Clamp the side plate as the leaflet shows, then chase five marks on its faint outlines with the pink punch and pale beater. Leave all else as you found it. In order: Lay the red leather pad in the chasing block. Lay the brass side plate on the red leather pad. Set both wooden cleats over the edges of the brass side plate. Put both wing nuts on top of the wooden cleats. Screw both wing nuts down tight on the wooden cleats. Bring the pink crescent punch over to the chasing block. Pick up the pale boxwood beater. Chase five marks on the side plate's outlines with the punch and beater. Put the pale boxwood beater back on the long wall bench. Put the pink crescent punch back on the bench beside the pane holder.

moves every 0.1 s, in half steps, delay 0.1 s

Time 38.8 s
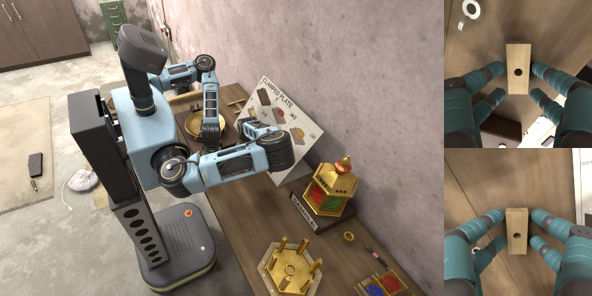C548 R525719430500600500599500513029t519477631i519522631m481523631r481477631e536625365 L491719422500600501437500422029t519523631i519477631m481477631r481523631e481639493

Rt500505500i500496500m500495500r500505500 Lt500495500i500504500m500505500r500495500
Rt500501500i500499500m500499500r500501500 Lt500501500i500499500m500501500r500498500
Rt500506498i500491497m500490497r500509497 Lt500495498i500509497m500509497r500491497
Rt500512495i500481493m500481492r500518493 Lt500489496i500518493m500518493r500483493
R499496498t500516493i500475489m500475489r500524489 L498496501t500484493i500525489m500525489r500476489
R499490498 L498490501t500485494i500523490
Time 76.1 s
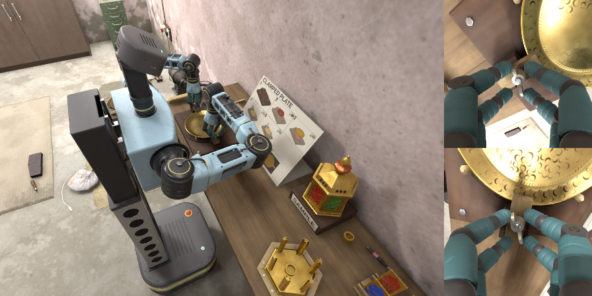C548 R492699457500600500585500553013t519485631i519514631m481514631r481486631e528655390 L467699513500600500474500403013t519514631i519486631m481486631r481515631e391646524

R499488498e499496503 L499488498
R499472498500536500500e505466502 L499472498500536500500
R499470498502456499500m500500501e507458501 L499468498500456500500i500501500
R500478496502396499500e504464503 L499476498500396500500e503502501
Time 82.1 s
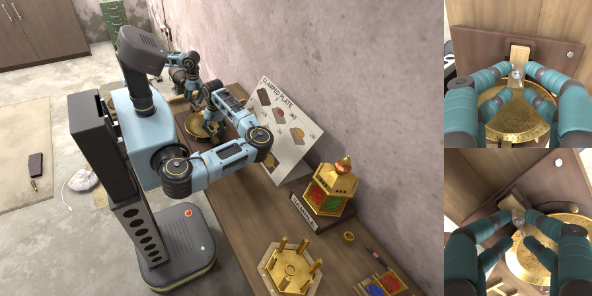C548 R492696457500600500401500511013t519486631i519514631m481514631r481486631e529647390 L467696513500600500580500560013t519514631i519486631m481486631r481514631e391645524

R499516498500560500500 L500516496500560500500e500504500
R498506496500622500500 L500506496500622500500e500502500
R498502496500650500500 L498502496500650500500
R501500497500660500500 L499500498500660500500
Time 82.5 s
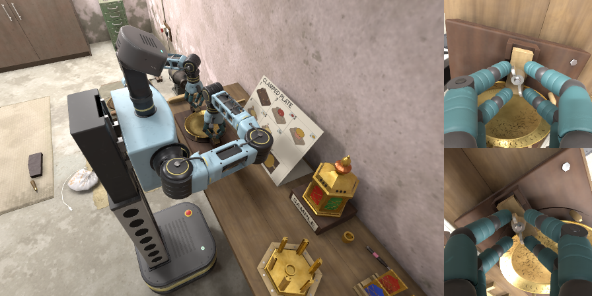C548 R492699457500600500402500520013t519485631i519514631m481515632r481486631e529649390 L467699513500600500585500552013t519514631i519485631m481486631r481514631e391646524

R501500497500662500500 L499500498500662500500
R499500498500664500500e497506504 L499498498502664499500
R499500498500664500500m500498499 L499498498502664499500i500502500
R499500498500664500500m500497499 L499498498500664500500
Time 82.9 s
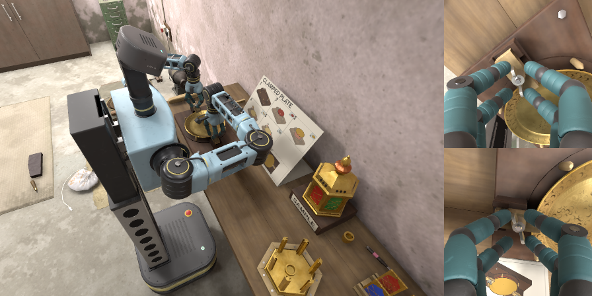C548 R492699457500600499453500588013t519485631i519514631m481516632r481486631e529651390 L467699513500600500595500468014t519514631i519484631m481486631r481515631e391646524

R499500498502664499500t500501501 L498500496500664500500
R499500498502664499500m500497499 L499500498500664500500
R498500496502664499500e498508501 L498500496500664500500i500502499r500498499
R498500496500664500500 L499498498500664500500e499504498
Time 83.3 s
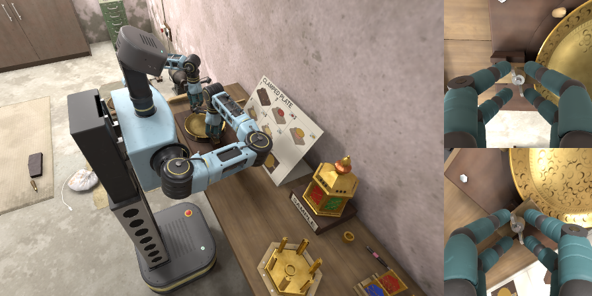C548 R492699457500600500540500592014t519484632i519514631m481515631r481486631e528652390 L467699513500600500534500406013t519514631i519485632m481486631r481516631e391645524

R499500498500664500500t500502499 L499500498500664500500r500497499
R499500498500664500500 L499500498500664500500i500502499
R499496498500652500500 L499496498500650500500i500502499
R501482497500588500500t500502499m500498499 L499482498500588500500
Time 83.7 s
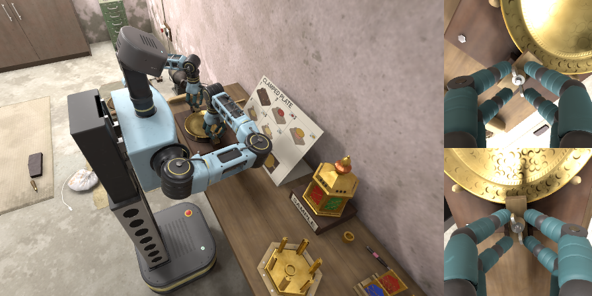C548 R492699457499600500597501526013t519485632i519514631m481515631r481486631e528654390 L467699513500600500447500415013t519514631i519485631m481486631r481516631e391646524

R499470498500512500500 L499470498500512500500r500497499
R499470498500434500500 L499470498500436500500
R498482496500384500500m500499500e503478501 L498480496500384500500i500501500
R500492496502354499500t500499500m500501501e502484499 L498492496500354500500i500500501r500500501e503504501
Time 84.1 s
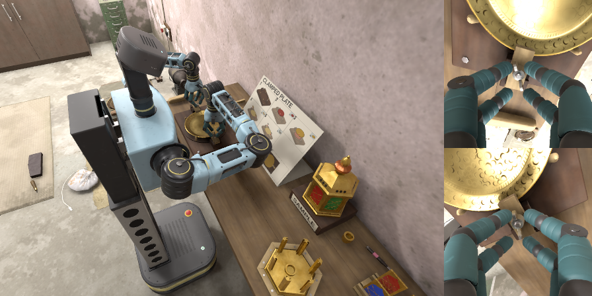C548 R492696457499600500600501501012t519486631i519514631m481513630r481486631e528654391 L467696513500600500428500431012t519514631i519486630m481486631r481514631e391645524

R500498496500342500500e504480498 L499496498500342500500i500499501r500501501
R499498498500338500500 L499498498500338500500
R499498498500338500500m500501500 L499498498500336500500r500501500
R499498498500336500500 L498500496500336500500
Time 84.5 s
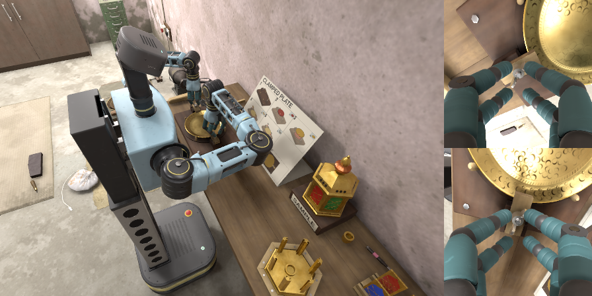C548 R492695457500600500568500574013t519486631i519514631m481514631r481486631e528651391 L467695513500600500501500400012t519514631i519486631m481486631r481514631e391645524

R498500496500336500500 L498498496500336500500
R498500496500336500500e499498498 L501498497500336500500e503506501
R499500498500336500500e499492503 L501498497500338500500
R499498498500336500500 L499498498500338500500
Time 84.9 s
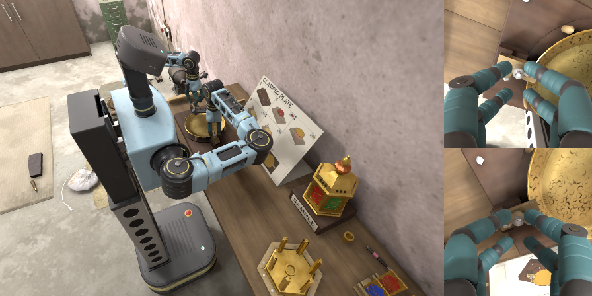C548 R492695457500600500485500599013t519486631i519514631m481515631r481486631e529650391 L467695513500600500579500438012t519514631i519486631m481486631r481514631e391645524

R499498498500336500500 L499498498500336500500
R499498498500338500500 L498500496501336502500
R499502498500342500500 L498502496501340502500
R499516498500362500500 L500514496501362502500
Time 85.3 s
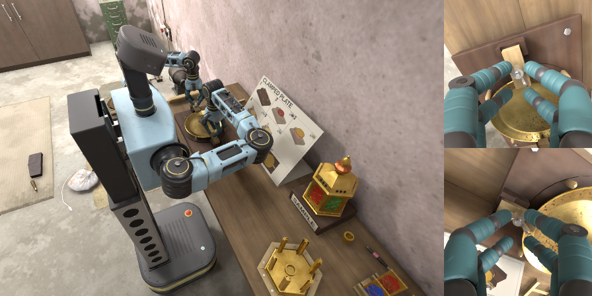C548 R492695457500600500413500550013t519486631i519514631m481515631r481486631e529649391 L467695513500600500597500523012t519514631i519486631m481486631r481514631e391645524

R498528496500398500500e500502500 L501528497500398500500e499506498
R498526496500478500500 L499526498500480500500e499508498
R500516496500552500500 L499516498500552500500e499508498
R499506498500572500500 L499504498502572499500
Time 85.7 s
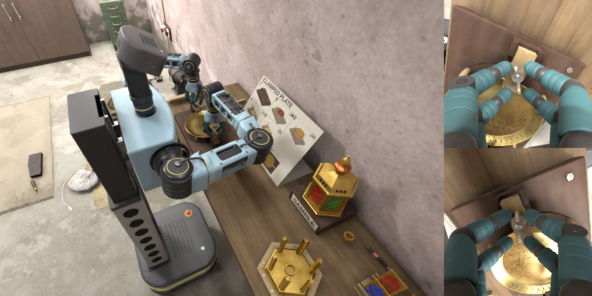C548 R492699457500600500400500492013t519486631i519514631m481515631r481486631e529649390 L467699513500600500568501574012t519514631i519486631m481486631r481514631e391646524

hold
hold
Rm500499500 L499500498500508500500i500501499
hold
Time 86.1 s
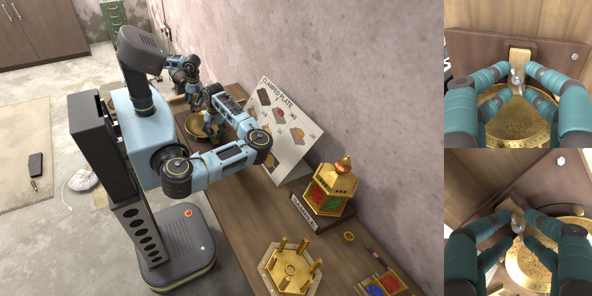C548 R492699457500600499403500523013t519485631i519514631m481516631r481486631e529650390 L467699513500600500587500550014t519514631i519484632m481486631r481515631e391646524

Rm500498500 Li500502499
Lr500499500
Rt500501500
Rm500497499 Li500503499
R501500497502528499500 L499498498500526500500
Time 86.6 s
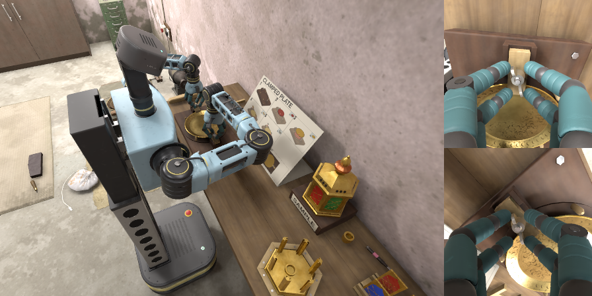C548 R492699457500600499403500524013t519485631i519514631m481516632r481486631e529650390 L467699513500600500587500549014t519514631i519484631m481486631r481515631e391646524

R501500497502576499500 L499498498500574500500
R501500497500620500500 L499500498500620500500i500503499
R499500498500648500500m500497499 L498500496500648500500r500498499
R499500498500658500500 L501500497500658500500i500503499
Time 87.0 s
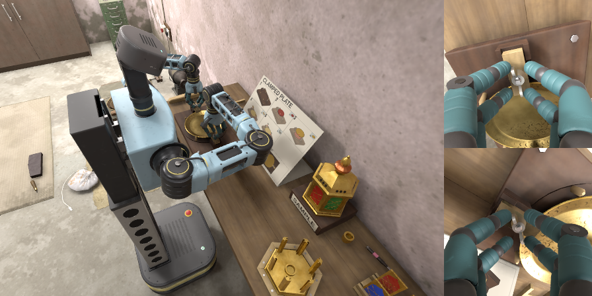C548 R492699457500600500420500560013t519485631i519514631m481515631r481486631e529650390 L467699513500600500599500511013t519514631i519485631m481486631r481515631e391646524

R498500496500662500500 L500498496500662500500
R500500496500662500500e498510501 L499498498500664500500i500503500
R498500496500664500500 L498498496500664500500
R499498498500664500500 L499498498500664500500
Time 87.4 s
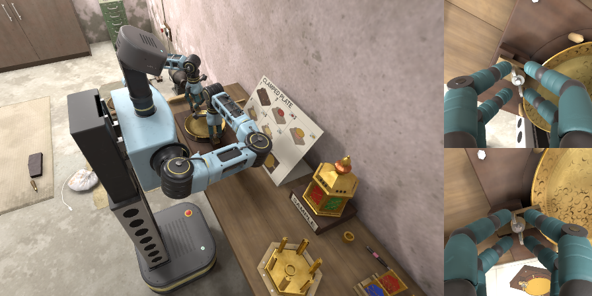C548 R492700457500600499496501600013t519485631i519514631m481515631r481486631e528653390 L467700513500600500571500430013t519514631i519486631m481486631r481515631e391645524

R499498498500664500500 L498498496500664500500
R499500498500664500500 L499500498499664498500
R498500496502664499500e497514499 L499500498499664498500i500502499r500497500e499506498
R498500496502664499500 L499500498500664500500
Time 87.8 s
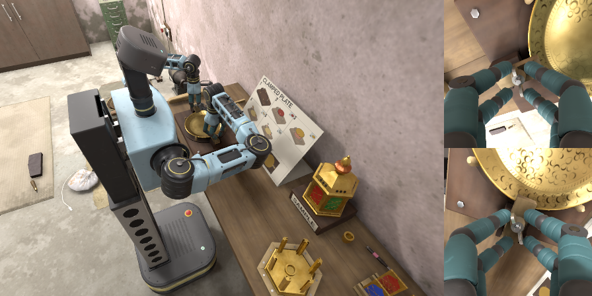C548 R492700457499600500576501565014t519485631i519514631m481514631r481486631e528655390 L467700513500600500489500401012t519514631i519486631m481486631r481515631e391645524

R499500498501664497500e499496503 L499498498500664500500
R499490498500624500500t500502499e503482501 L498490496500624500500
R499476498500552500500e504472503 L499474498500552500500i500501499r500498499
R501468497500472500500e504470503 L499468498500470500500
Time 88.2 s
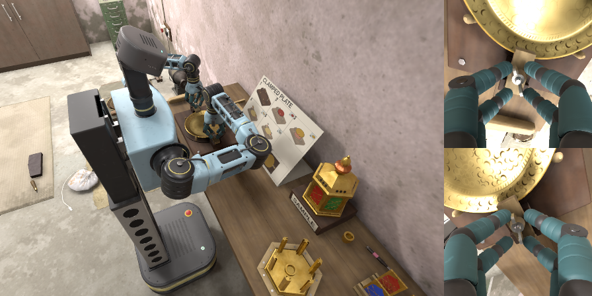C548 R492699457500600500600500491013t519485631i519514631m481514631r481486631e528656390 L467699513500600500421500438012t519514631i519486631m481486631r481514632e391646524

R500474496500406500500e502478504 L499474498500406500500
R500486496500366500500m500501500e503480501 L498488496500366500500i500499500r500500499
R499496498500346500500t500499501 L498496496500346500500i500498501r500501500
R499498498500340500500 L499498498500340500500
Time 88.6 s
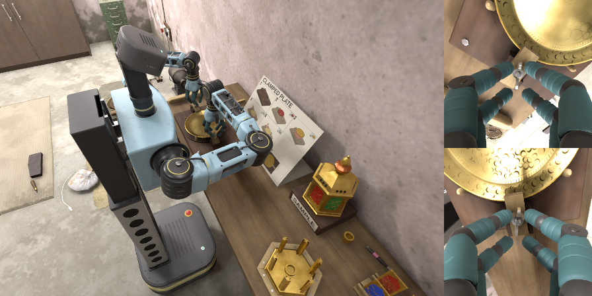C548 R492696457500600500593500537012t519487630i519514631m481513631r481486631e528652390 L467696513500600500458500409011t519514631i519487630m481486631r481513630e391645524

R499498498500338500500 L499498498500338500500
R498498496500336500500 L499498498500338500500e502502499
R499500498500336500500 L501498497500336500500
R499500498500336500500 L498498496500336500500
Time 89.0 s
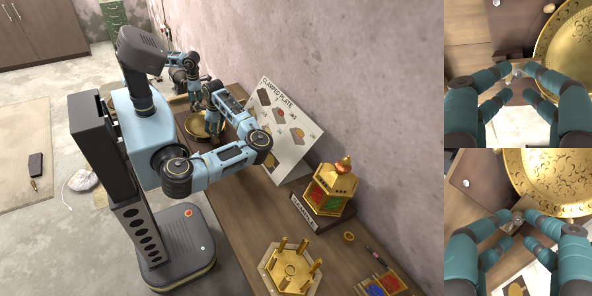C548 R492695457500600500529500596013t519485631i519514631m481514631r481486631e529650390 L467695513500600500544500410013t519514631i519486631m481486631r481514631e391645524

R499500498500336500500e499490503 L498498496500336500500
R499498498500336500500 L498500496501336502500e502500499
R498498496500336500500 L499498498501336502500r500501500
R498500496500336500500 L501498497501336502500
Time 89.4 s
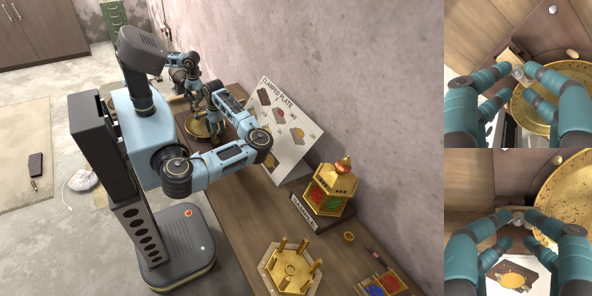C548 R492695457500600500443500582013t519485631i519514631m481514631r481486631e529649390 L467695513500600500598500478013t519514631i519486631m481486631r481514631e391645524

R499500498500336500500e499490503 L501498497500336500500
R499508498499350498500 L499508498500350500500e499502498
R499522498499376498500 L499524498500376500500e499504498
R498528496500412500500t500506500i500494500m500496501r500504501 L498528496500412500500t500495500i500505500m500505500r500496500e499506498
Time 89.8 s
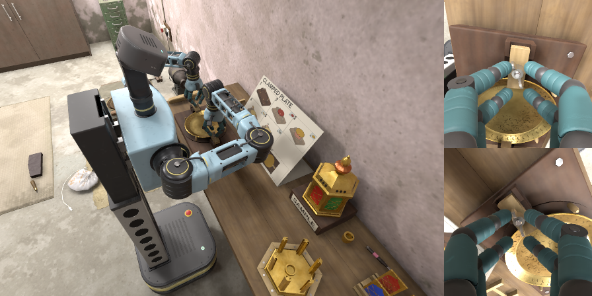C548 R492696457500600500401500510013t519485631i519514631m481514631r481486631e529648391 L467696513500600500580500560013t519514631i519486631m481486631r481515631e391645524

R498522496500452500500 L498522496e499506498
Rt500506499m500495500r500505500 Lt500495500i500505500m500505500
Rt500506500i500494500m500494500r500506500 Lt500495500i500505500m500505500r500496500
R499500498500502500500t500505500i500499500m500494500r500506500 L499500498500502500500t500495500i500505500m500501500r500496500
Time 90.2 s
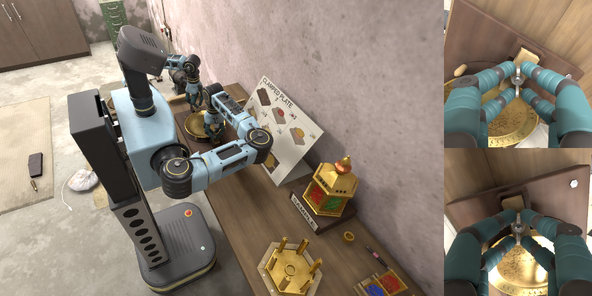C548 R492699457500600500402500482002t519491631i519510632m481510631r481490631e529649390 L467700513500600500559500581003t519510631i519490631m481490631r481511631e391646524

R501500497500506500500t500501499i500498499m500498499r500502499 L499500498500508500500t500500499i500505500
R499500498500534500500t500512493i500479489m500481490r500519490 L499500498500534500500t500501499i500500499r500496500
R499502498500578500500t500523484i500463474m500465474r500534475 L499500498500578500500t500492497i500511495m500512495r500491496
R499500498502620499500t500530477i500456461m500457461r500541462 L499500498502618499500t500479490i500529482m500529483r500474484
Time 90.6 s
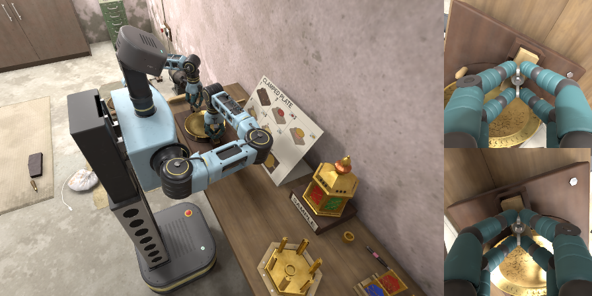C548 R492700457500600499400500491000t519493631i519508631m481508631r481493631e529649390 L467700513500600500566500575002t519509631i519491632m481490631r481508631e391646524

R499498498502644499500i500458462r500540464 L499498498502644499500t500470481i500541466m500541467r500461468
R499498498502654499500t500529479e497506504 L499498498502654499500t500469478i500544460m500542462r500458462
R499498498500656500500t500528480m500459463 L499498498500656500500t500470478m500541463
R499498498500658500500 L499498498500658500500
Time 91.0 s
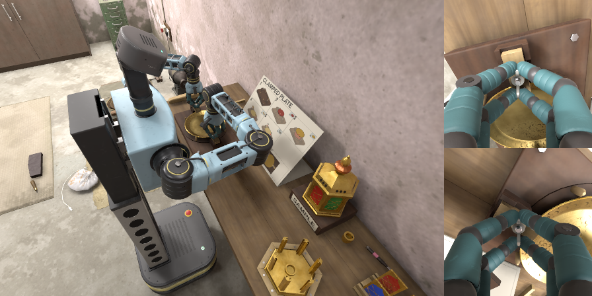C548 R492700457500600500421500562000t519494630i519507631m481507631r481494630e529651390 L467700513500600500600500509000t519505630i519493631m481494630r481507630e391646524

R501498497500658500500 L499496498500658500500r500459463
R501498497500658500500 L499496498500658500500
R501498497500658500500e498508501 L499496498500658500500
R501498497500632500500 L499496498500632500500
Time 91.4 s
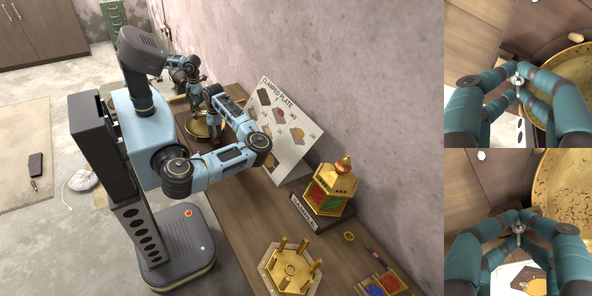C548 R492700457500600499496501600000t519494630i519507631m481507631r481494630e528653390 L467700513500600500571500430000t519505630i519493631m481494630r481507630e391645524

R501498497500586500500 L499496498500586500500
hold
hold
hold
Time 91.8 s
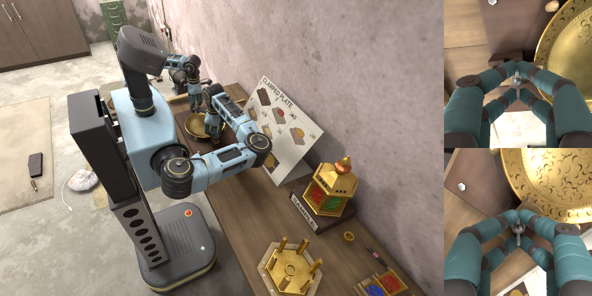C548 R492700457499600500542501591000t519494630i519507631m481507631r481494630e528653390 L467700513499600500531500405000t519505630i519493631m481494630r481507630e392645524

hold
hold
R501498497500544500500 L499496498499544498500
R501498497500588500500 L499496498499588498500
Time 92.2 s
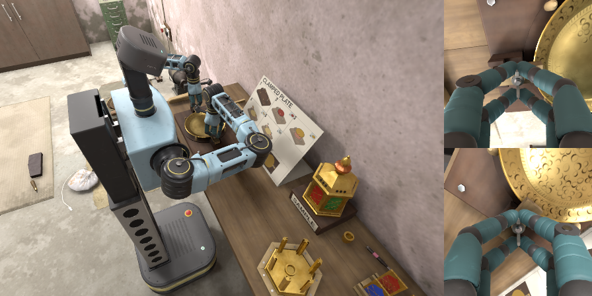C548 R492700457499600500544501590000t519494630i519507631m481507631r481494630e528653390 L467700513500600500529500404000t519505630i519493631m481494630r481507630e392645524

R501498497500618500500 L499496498500618500500
R501496497499618498500 L499496498502618499500
R501496497499588498500 L499496498502586499500
L499496498500550500500
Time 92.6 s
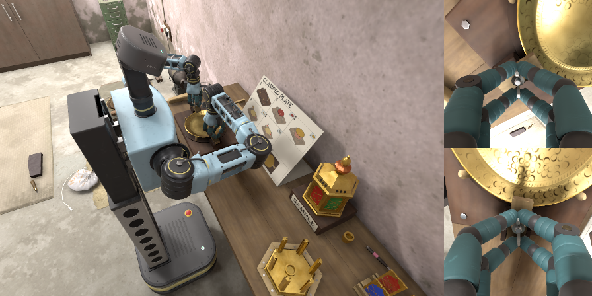C548 R492700457499600500586501552000t519493630i519506630m481507631r481494630e528655390 L467700513500600500473500404000t519505630i519492631m481495630r481508631e391645524

Lt499471479i500544461m500539465
Ri500460465m500458462r500539466 L499496498500510500500
hold
hold
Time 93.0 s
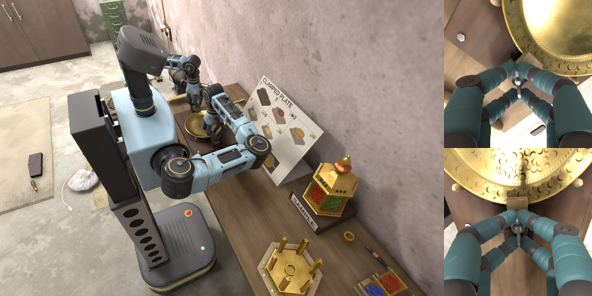C548 R492700457500600500592500539000t518493630i519506630m481507631r481494630e528656391 L467700513500600500460500409000t519505630i519492631m481495630r481508631e391645524

hold
R501496497500546500500 L499496498500540500500
R501496497500590500500e501502497 L499496498500578500500
R501496497502620499500 L499496498500604500500
R500498496502622499500 L499496498500606500500
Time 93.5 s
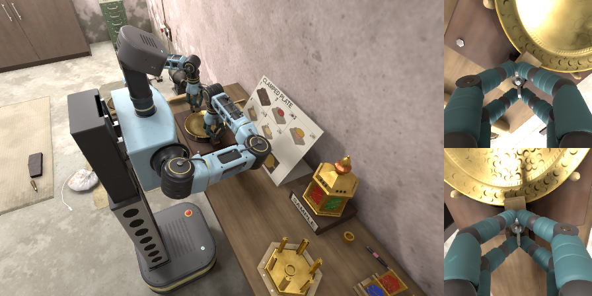C548 R492700457500600500597501522000t518492630i519505630m481508631r481495630e528656391 L467700513500600500446500416000t519505630i519492631m481496630r481509631e391645524

R500498496500590500500i500463467m500457461r500537467 L499496498500580500500t500473480i500545459m500537467
R500498496500554500500i500464468m500456460r500536468
Rt501533478i500465469r500534470 Lt500474481m500535469r500455461
hold
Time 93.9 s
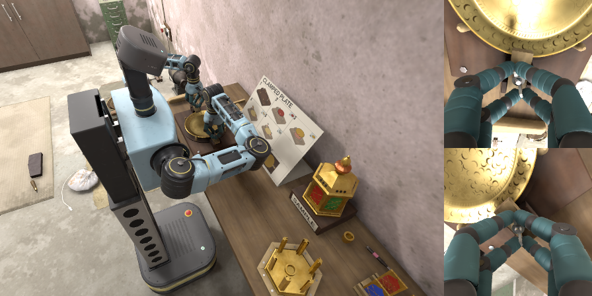C548 R492700457500600500596500472000t517490631i519503629m481511631r481497629e527658390 L467700513500600500415500447000t519503629i519490632m481498629r481511631e391644524

hold
hold
R500496496500484500500t501526485i500472479m500462472r500527479 L499496498500484500500t499480487i500539472m500528479r500462473
R500496496500464500500t500510496i500489494m500485493r500510494 L499496498500464500500t500493496i500515493m500511494r500485493
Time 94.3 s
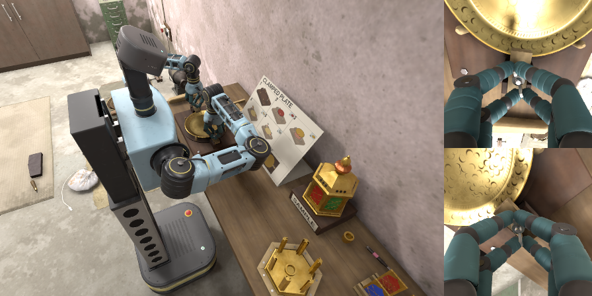C548 R492700457500600500595500469000t517490631i519503629m481511631r481498629e527658390 L467700513500600500414500449000t519503629i519489632m481498629r481511631e391644524

R500496496500464500500t500499500i500501500m500501500r500499500 L499496498500464500500t500501500i500499500m500499500r500501500
R500496496500476500500t500496500i500502499m500504500r500498499 L499494498t500502499i500496500m500498499r500504500
R500488496t500494500i500503499m500507500r500497499e503486501 L499488498t500503499i500493500m500497499r500507500
R501478497t501492500i500510499m500508500r500491499e503474505 L499478498t500509500i500491500m500490499r500510500
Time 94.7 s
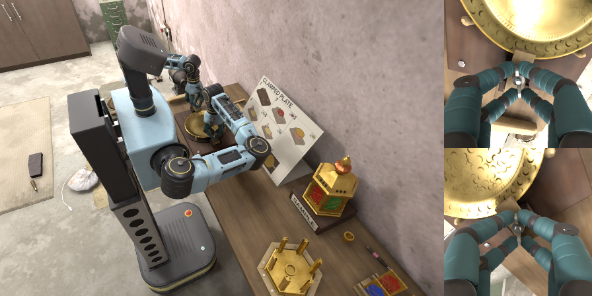C548 R492700457500600500599500485002t517489631i519507631m481511631r481493631e527657390 L467700513500600499424499435002t519507630i519489632m481493631r481512631e391644524

R499460498t501496500i500512500m500505500r500489500e506458504 L499460498t499511501i500495500m500488500r500504500
R499448498i500509501m500502500r500491501e504454507 L499448498t499509501m500491500r500501500
R498456496i500504501r500496501 L498454496t499503501m500496501
R498472496
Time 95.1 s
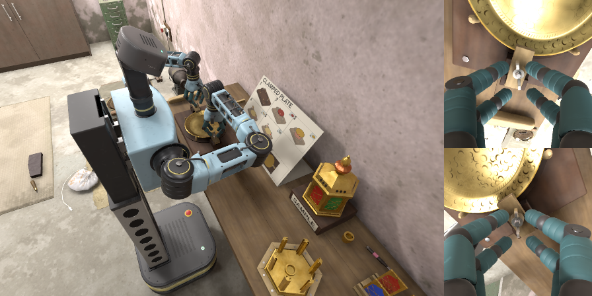C548 R492695457500600500599500487018t518482631i519517630m481518631r481483630e528652391 L467695513500600500424500435019t519517631i519482632m481484630r481518631e391644524

Li500501499
hold
hold
hold
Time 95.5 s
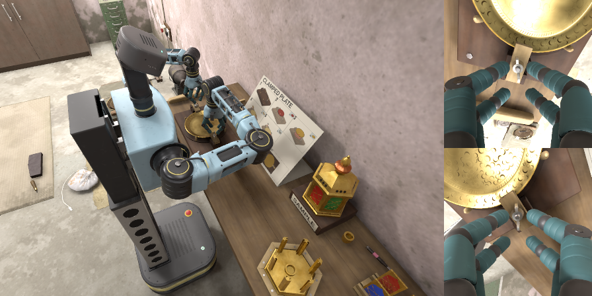C548 R492691457500600500599500487019t518483631i519517631m481518631r481482631e528650391 L467691513500600499424499435018t518517631i519483631m481483631r481517631e392644524

hold
hold
R499498498
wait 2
Rt500498501i500502501m500502501r500498501
Rt500486504i500514504m500514504r500486504
Rt500470504i500531504m500531504r500469504
Rt500458500i500542500m500542500r500458500
Rt500465497i500537497m500537497r500463497
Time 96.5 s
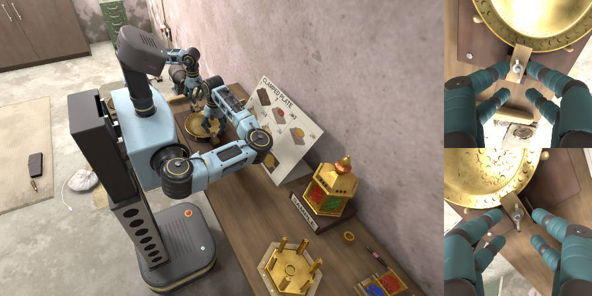C548 R492691457500600500599500487043t518470634i519529634m481529635r481471634e528650391 L467691513500600499424499435018t518517631i519483631m481483631r481517631e392644524

hold
hold
Rt500497499m500505498
Ri500502499m500502499
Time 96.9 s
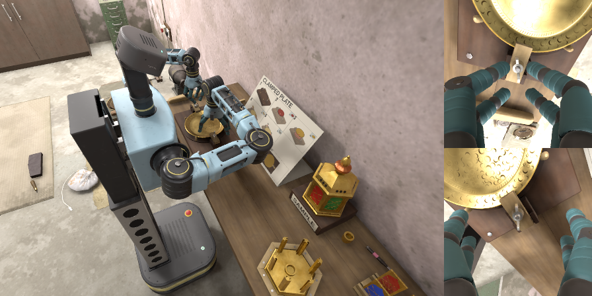C548 R492691457500600500599500487112t518435632i519564632m481564632r481436632e528650391 L467691513500600499424499435018t518517631i519483631m481483631r481517631e392644524

R499494498t500511499i500489499m500489499r500511499
R499488498t500512500e502484499
R499484498t500511499i500489499m500489499r500511499e501480502
Rt500511500i500489500m500490500r500511500
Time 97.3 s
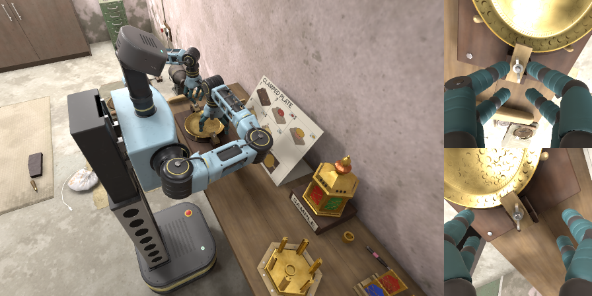C548 R492690457500600500599500487095t518445631i519556631m481556631r481444631e528649391 L467691513500600499424499435018t518517631i519483631m481483631r481517631e392644524

Rt500512497i500488498m500488499r500512498
Rt500512492i500488493m500488494r500512493
Rt500515485i500487487m500488489r500513487
Rt500515484i500484483m500483483r500516483
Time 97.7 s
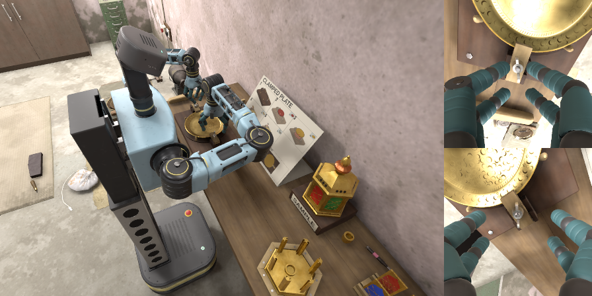C548 R492689457500600500599500487068t518459626i519543628m481543629r481457628e529647391 L467691513500600499424499435018t518517631i519483631m481483631r481517631e392644524

Rt500512487i500486486m500486485r500514486
Rt500509491i500489489m500489488r500511489
Rt500508495i500491493m500492492r500509493
Rt500508498i500492496m500492496r500508496
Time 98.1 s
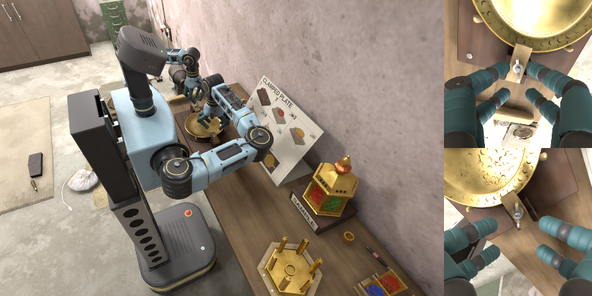C548 R492689457500600500599500487037t518474610i519527612m481528612r481473612e529647391 L467691513500600499424499435018t518517631i519483631m481483631r481517631e392644524

Rt500504499i500493498m500492498r500507498
Rt500503500m500497499
Ri500498499m500498499r500502499 B500498500
Rt500503499i500496498m500496498r500504498 B502491500
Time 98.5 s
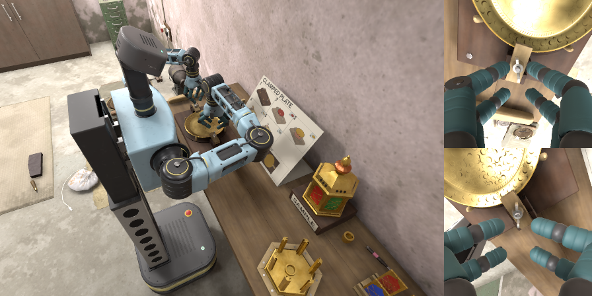C548 R492689457500600500599500487023t518480609i519520609m481521609r481480609e529647391 L467691513500600499424499435018t518517631i519483631m481483631r481517631e392644524

Rt500501499i500499499m500499499r500501499 B506478499
Rt500501500i500499500m500498500r500501500 B509464499
Rt500499501m500500501 B512453499
B514445498
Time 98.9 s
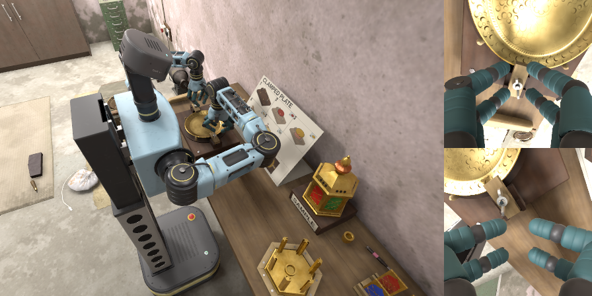C548 R499689449500600500599500487020t518482609i519518608m481519609r481482608e534647384 L474692504500600499424499435018t518517631i519483631m481483631r481517631e398644518

B515440498
B515440498
B514443499
B513450499
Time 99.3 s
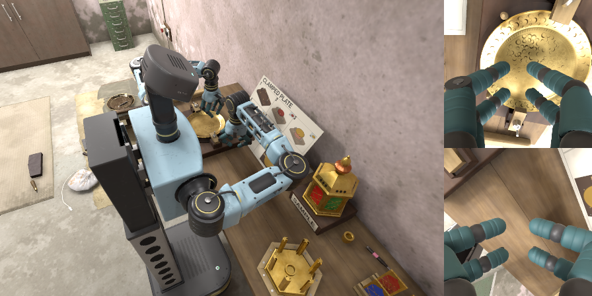C548 R516689428500600500599500486021t518481609i519518608m481519609r481482609e550647364 L491691483500600500424500435018t518517631i519483631m481483631r481517631e414644498

B510459499
B507471499
B504485499
hold
